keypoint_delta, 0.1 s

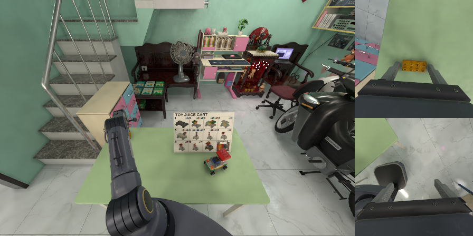R 504 492 -34, 0 100 1, 87 0 -50, 110. L -408 772 634, 0 100 0, 28 0 -96, 78. Base. Camera 1506, 0 68 74, 100 0 0

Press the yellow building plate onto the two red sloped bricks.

R500500500 L501500500492500525507500475 B500500500
